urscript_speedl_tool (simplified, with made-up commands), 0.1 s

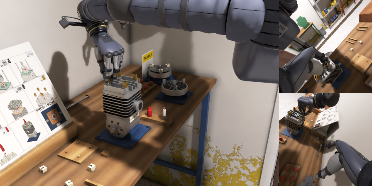R -113 287 1237, 0 100 0, -69 0 -73, 96, tips 15 -12 123, 24 104 125, 7 106 125, -10 40 66, -21 39 59. L -107 360 902, 0 100 -6, -67 5 74, 3, tips 14 -37 124, 25 -54 126, 6 -56 125, -10 -43 56, -22 -41 51. Base. Camera 1380, -1 42 91, 100 1 0

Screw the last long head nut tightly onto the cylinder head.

right: speedl(in_tool([0.000, 0.000, 0.000, 0.00, 0.00, 0.00]), a=5)
right: rq_move(0)
right: set_thumb([0.000, 0.000, 0.000])
right: set_index([0.000, 0.000, 0.000])
right: set_middle([0.000, 0.000, 0.000])
right: set_ring([0.000, 0.000, 0.000])
right: set_little([0.000, 0.000, 0.000])
left: speedl(in_tool([0.000, 0.000, 0.000, 0.00, 0.00, 0.00]), a=5)
left: rq_move(255)
left: set_thumb([0.011, 0.007, -0.005])
left: set_index([0.000, 0.000, 0.000])
left: set_middle([0.002, 0.009, -0.007])
left: set_ring([0.000, 0.000, 0.000])
left: set_little([0.000, 0.000, 0.000])
set_base([0.000, 0.000, 0.00])
